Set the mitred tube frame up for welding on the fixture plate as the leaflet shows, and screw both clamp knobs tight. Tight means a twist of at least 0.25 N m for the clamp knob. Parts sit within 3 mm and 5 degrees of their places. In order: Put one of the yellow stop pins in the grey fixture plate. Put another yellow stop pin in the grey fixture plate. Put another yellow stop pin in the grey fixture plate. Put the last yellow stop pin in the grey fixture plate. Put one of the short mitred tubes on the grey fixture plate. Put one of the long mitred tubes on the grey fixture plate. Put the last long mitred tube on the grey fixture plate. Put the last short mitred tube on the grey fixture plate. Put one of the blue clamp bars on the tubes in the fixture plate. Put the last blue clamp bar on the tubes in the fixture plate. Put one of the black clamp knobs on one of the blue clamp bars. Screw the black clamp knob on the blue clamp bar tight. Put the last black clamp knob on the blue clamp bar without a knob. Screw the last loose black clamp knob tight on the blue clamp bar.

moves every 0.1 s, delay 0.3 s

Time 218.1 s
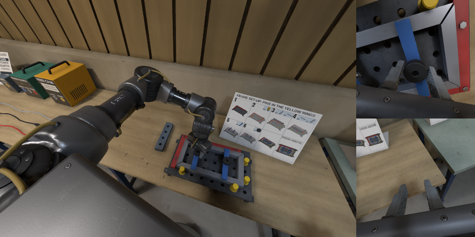C546 R649639238539561569587500451034e635553144 L525660340500600500432500573046e472566356

L500500500500500500490
L500500500500500500490
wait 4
L500500500500522500500
L500500500500545500500e504489500
L500500500500557500500
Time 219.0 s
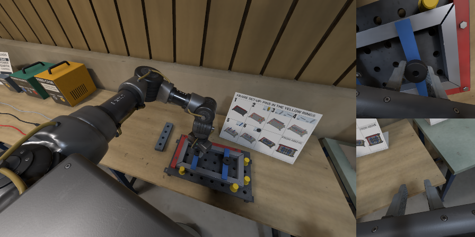C546 R649639238539561569587500451034e635553144 L525660340500600500432500573038e472566356

L500500500500558500500
L500500500500557500500e506488499
L500500501500557500500
L500500501500557500500
L500500501500558500500
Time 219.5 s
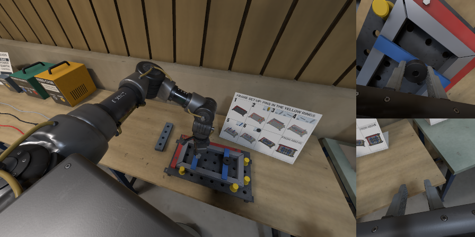C546 R649639238539561569587500451034e635553145 L524660340500600500503500600038e473562356

L500500501500558500500e506485498
L500500501500558500500
L500500501500558500500
L500499501500558500500
L500499501500558500500e502497499
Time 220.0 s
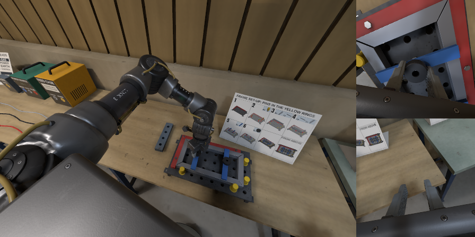C546 R649639238539561569587500451034e636553145 L525660340500600500585500552038e476557355

L500499501500558500500
L500499501500558500500e500500500
L500499501500557500500
L501499501500557500500e499501501
L501499501500558500500
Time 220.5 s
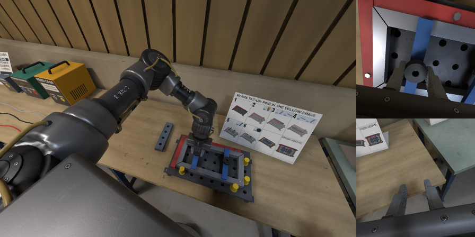C546 R649639238539561569587500451034e635553144 L524660340500600500590500457038e478553355

L501499501500558500500e501498500
L501499501500558500500e499501501
L501499501500558500500
L501499501500558500500e499501501
L501499500500557500500
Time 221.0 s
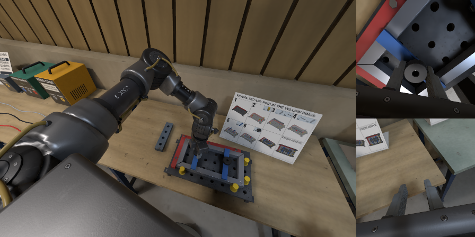C546 R649639238539561569587500451034e635553144 L524660340500600500513500401038e479552354

Re501500500 L501499500500558500500e497503501
L501499500500559500500
L501499500500558500500
L501499500500557500500
L500499500500554500514
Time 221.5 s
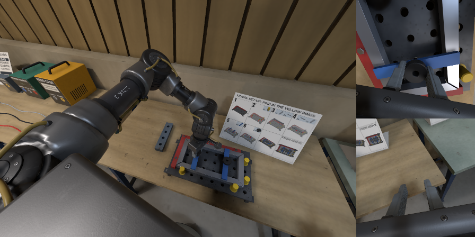C546 R649639238539561569587500451034e635553144 L524660340500600500418500443038e478553354

L500499500500536500508
L500499500500516500500
hold
L499500500500496500500
L500500500500477500500
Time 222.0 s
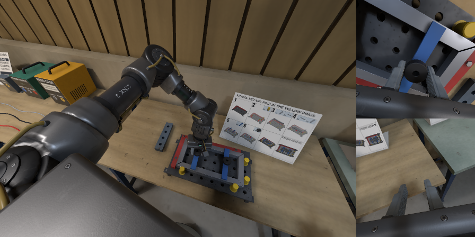C546 R649639238539561569587500451034e635553145 L525660340500600500401500510048e481549353

L500500500500456500500
L500500500500444500500
L499500501500442500500
L499500500500441500500
L499500500500441500500
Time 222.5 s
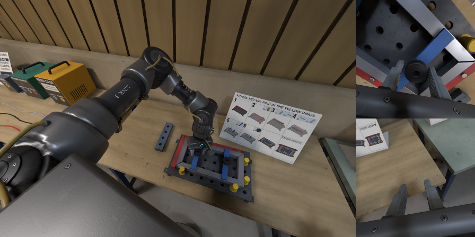C546 R649639238539561569587500451034e635553145 L524660340500600500404500473046e480551354

L500500500500441500500e494511502
Re500500500 L500500500500442500500
L500500500500442500500
L500500500500442500500
L500501500500442500500
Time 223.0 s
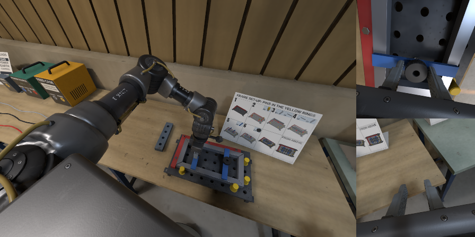C546 R649638238539561569587500451034e635553144 L525659340500600500481500402046e475558356

L500500500500442500500
L500500500500441500500
L499500500500441500500e497509500
L499500499500442500500
L500500500500442500500e501498500
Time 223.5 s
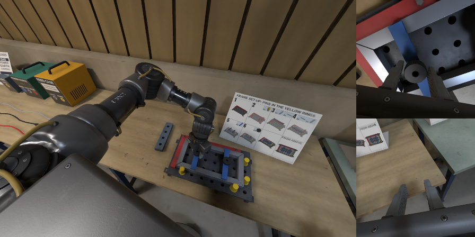C546 R649639238539561569587500451034e635553145 L525660340500600500573500432046e472565356

L500500500500442501500
L501499500500442501500e502496500
L500500499500441500500e501499500
L499500500500442500500
L499500500500442500500e500499500
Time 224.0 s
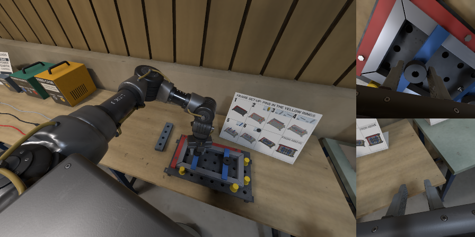C546 R649639238539561569587500451034e635553144 L525660340500600500599500515046e472565356

L500500500500441500500
L501499501500441500500e500501500
L500500500500444500500e500499500
L500500500500457500500
L500501499500472500500e500499500
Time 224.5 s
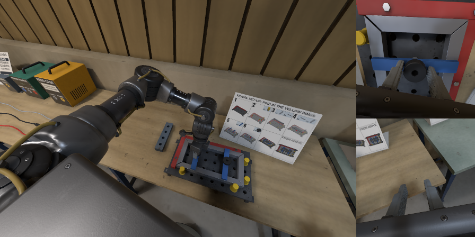C546 R649639238539561569587500451034e635553144 L525660340500600500540500592046e472566356

L499502500500485500500
hold
hold
L500500500500501500460
L500500500500501500460
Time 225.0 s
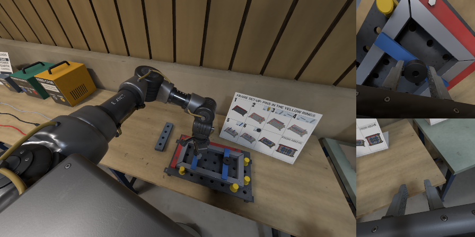C546 R649639238539561569587500451034e635553144 L525660340500600500485500599046e472566356

L500500500500500500460
hold
L499500500500500500490
L499500500500500500490
L499500500500500500490
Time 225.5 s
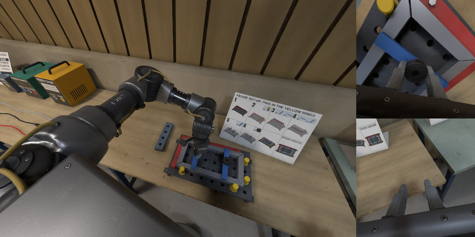C546 R649639238539561569587500451034e635553145 L525660340500600500485500599037e472566356

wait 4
L500500500500522500500
L500500500500543500500
L500500500500556500500e504488500
L499500501500557500500
L499500501500557500500
L499500501500556500500e507487499
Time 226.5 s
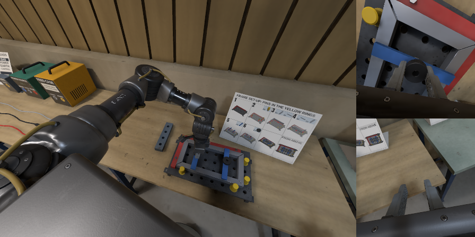C546 R649639238539561569587500451034e635553145 L525660340500600500531500595037e473564356

L500499501500556500500
L500499501500557500500
L500499501500557500500
L500499501500556500500
L500499501500556500500e508485498
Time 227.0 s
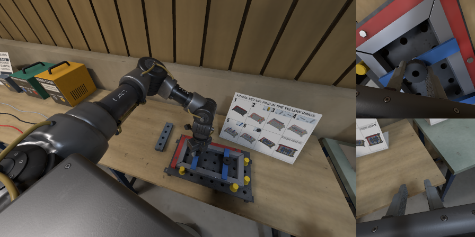C546 R649639238539561569587500451034e635553145 L525660340500600500593500537036e475559356

L500499501500557500500
L500499501500557500500e503496499
L501499501500557500500
Re501500500 L501499501500556500500e499502500
L501499501500556499500
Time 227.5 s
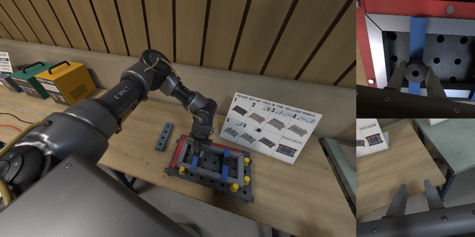C546 R649639238539561569587500451034e635553145 L524660340500600500583500444036e478553355

L501499501500556499500e499500500
L501499501500557499500e499498501
L501499501500557499500e499500500
L501499500500557499500e498501501
L501499500500556499500
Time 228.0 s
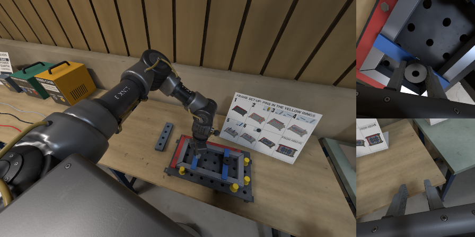C546 R649639238539561569587500451034e635553145 L524660340499600500501500400036e479553355

L501499500500553500500e499502501
L501499500500536500500
hold
L500499500500505500500
hold
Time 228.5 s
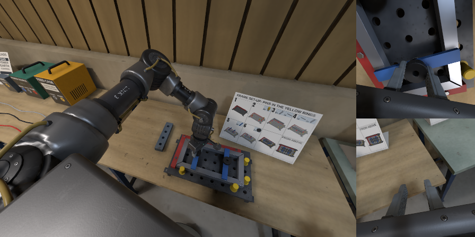C546 R649638238539561569587500451034e635553144 L524660340500600500419500442037e478554355

hold
L500499500500502500516
hold
hold
hold
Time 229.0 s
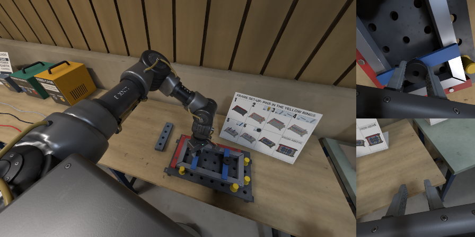C546 R649639238539561569587500451034e635553144 L524660340500600500417500444036e478553355

L500500500
hold
hold
L499488500
L499475500
L500461500
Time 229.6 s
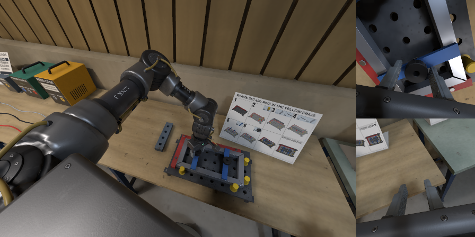C546 R649639238539561569587500451034e635553144 L525660340500600500416500445052e478553355

L500454499
L500450500
L500449500
L500449500
L500450500
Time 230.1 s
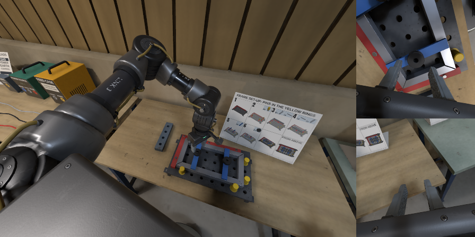C546 R649639238539561569587500451034e635553144 L525644340500600501416501445052e476543355

L500457500
L499467500
L499482500
L500493500
hold
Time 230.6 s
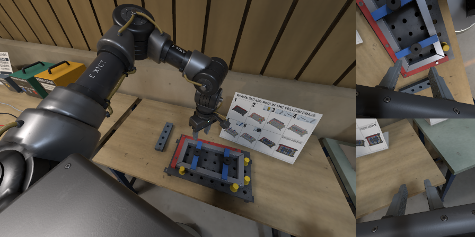C546 R649639238539561569587500451034e635553144 L525621340500600500416500445052e471526353

hold
hold
hold
hold
hold
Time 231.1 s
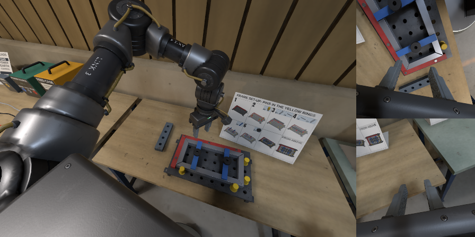C546 R649639238539561569587500451034e635553144 L524617340500600500416500445052e470523352

hold
hold
hold
hold
hold
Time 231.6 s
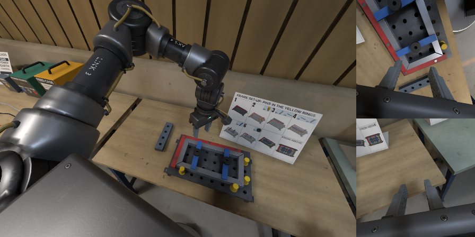C546 R649639238539561569587500451034e635553144 L524618340500600500416500445052e470523352

done
